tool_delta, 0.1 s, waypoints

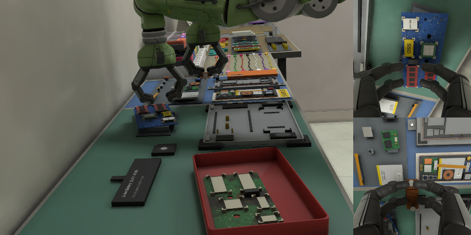R 61 248 1208, 1 100 6, 99 0 -12, 5, tips 18 -12 130, 18 9 130, -18 16 130, -18 -17 130. L -64 279 1077, 0 100 -1, -99 0 -15, 32, tips 18 24 130, 18 -23 131, -18 -24 130, -18 23 131. Base. Camera 324, -2 29 96, 100 8 0

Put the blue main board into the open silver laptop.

R500500500500498500495t500514491i498478484m498477485r498524484 L500501516500501501499t500500500i500500500m500501500r500500500 B500500500
